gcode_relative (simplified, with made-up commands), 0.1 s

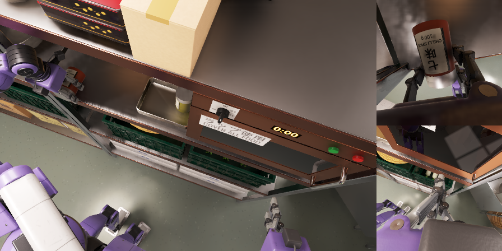R 443 -457 191, 66 29 -69, 40 -92 0, 0. L 429 344 42, 16 0 -99, 27 -96 4, 66. Camera 286 -234 912, 31 14 -94, 55 -83 6

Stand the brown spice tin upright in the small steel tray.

T1 G91 G1 X0.0 Y0.0 Z0.0 A0.0 B0.0 C0.0 S0.1
T2 G91 G1 X-2.1 Y-8.6 Z4.4 A-2.2 B-0.3 C3.4 S56.7
